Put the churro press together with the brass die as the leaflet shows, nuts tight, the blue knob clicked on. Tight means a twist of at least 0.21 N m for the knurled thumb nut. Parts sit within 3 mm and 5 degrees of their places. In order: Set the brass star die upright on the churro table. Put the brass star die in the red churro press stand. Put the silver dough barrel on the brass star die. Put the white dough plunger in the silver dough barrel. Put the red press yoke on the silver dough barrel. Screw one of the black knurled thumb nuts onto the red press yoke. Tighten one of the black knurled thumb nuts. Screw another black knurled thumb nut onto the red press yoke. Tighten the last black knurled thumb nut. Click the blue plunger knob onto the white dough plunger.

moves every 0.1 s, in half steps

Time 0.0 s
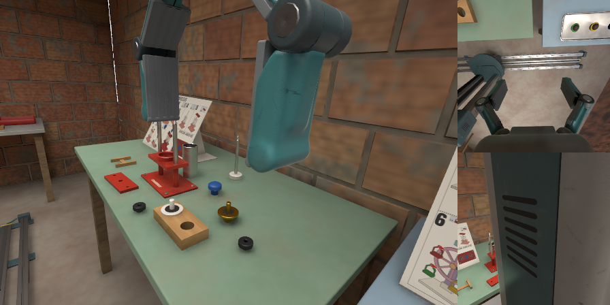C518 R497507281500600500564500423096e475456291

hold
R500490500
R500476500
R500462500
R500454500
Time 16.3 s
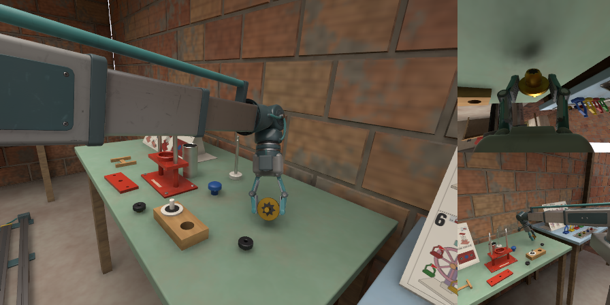C518 R529574373501588453595484473054e511519380

R502514499477482531500
R500516500477484531500
R499518498481486526500
R500518500486490518500
R500514500
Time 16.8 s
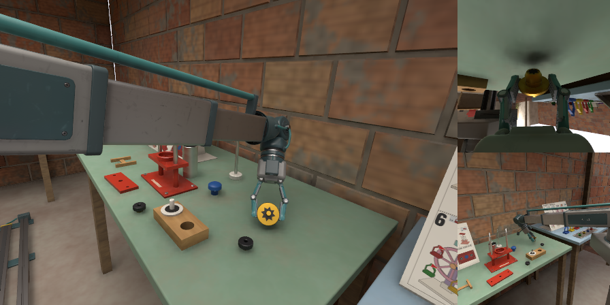C518 R529577372491580441599499484054e518526387

hold
hold
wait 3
R500506500
R500514500
R500520500
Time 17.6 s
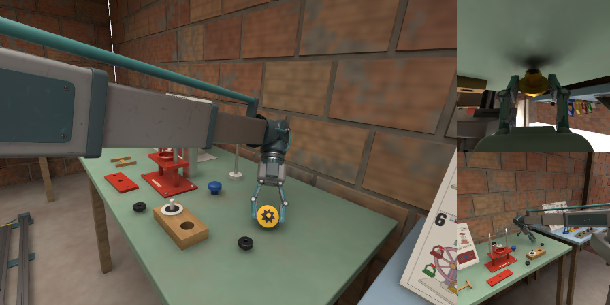C518 R529579372490580441599500484054e518529388

R500520500
R500514500
hold
hold
R500502500500500500523
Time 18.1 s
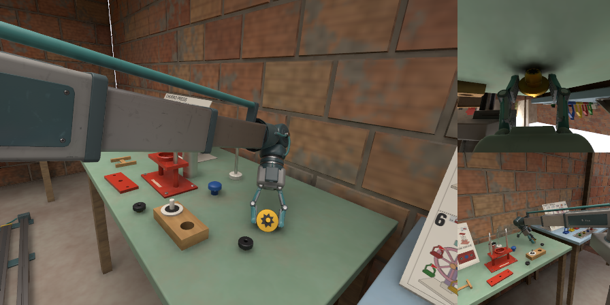C518 R529582372491580441599500484054e518531388

hold
hold
hold
hold
hold
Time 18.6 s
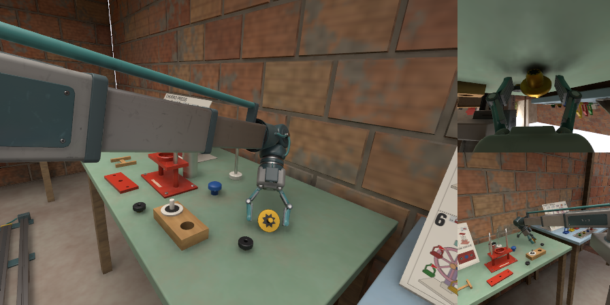C518 R529582372491580441599500484077e518531388

hold
hold
R500498500
R500498500506500499500
R499496498512500497500
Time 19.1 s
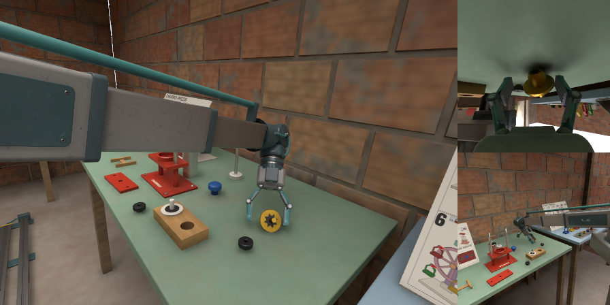C518 R529582372491580441599500484077e518531388

R499494494524500497500
R498492489532500494500
R498488485539500495500
R498486485545500493500
R498486485548500494500
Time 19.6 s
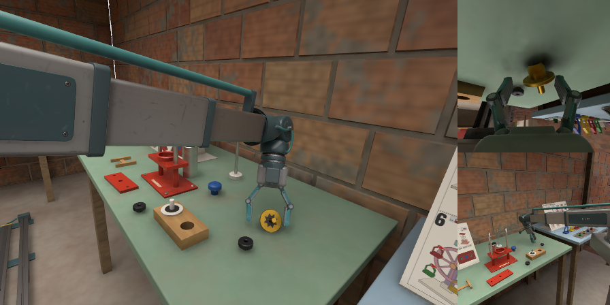C518 R529580370494593463599500484077e515524375

R498486485550500493500
R499486484550500493500
R498484485550500493500
R497484483550500493500
R498484485550500493500
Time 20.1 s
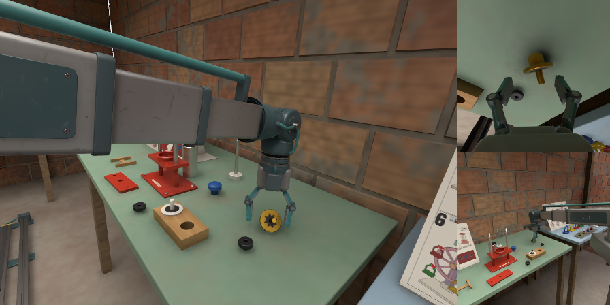C518 R528577367499600497599500484077e511517355

R498484485549500491500
R498482485549500491500
R498482485550500493500
R497482483550500493500
R498482485550500493500
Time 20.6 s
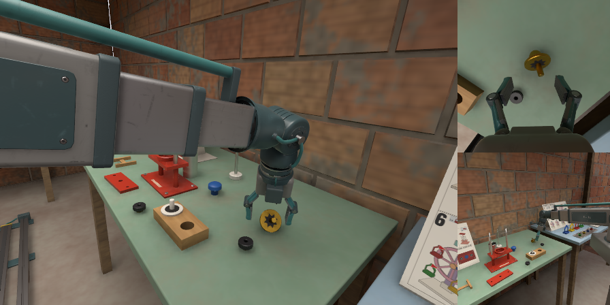C518 R528573364505595531599500484077e505515334

R498482485550500493500
R499480484548500494500
R499480484547500492500
R498482482545500493500
R498484485542502492500
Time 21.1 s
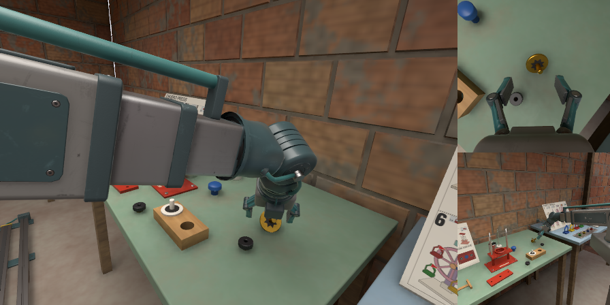C518 R527570361509580560599500485077e501519316

R499486487536502494500
R499488491526502496500
R501492494515500498500
R501496497
hold
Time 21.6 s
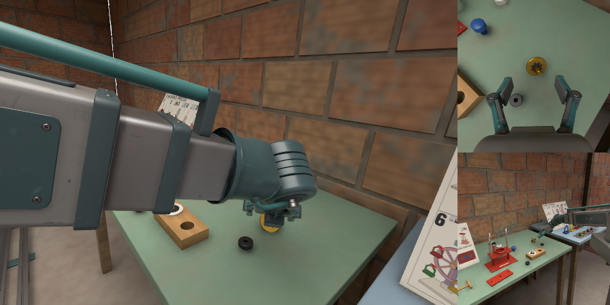C518 R527568359511570571599500484077e499522308

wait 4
R498502501
hold
hold
hold
R501502502500496500460
R505504504500492500460
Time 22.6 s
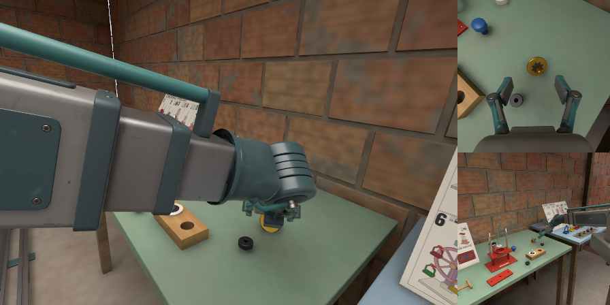C518 R527568360511570571599500485076e499522308

R511508507498484501460
R518512510497476499461
R522514512497470499500
R523516514497468499500
R519514512500472500500
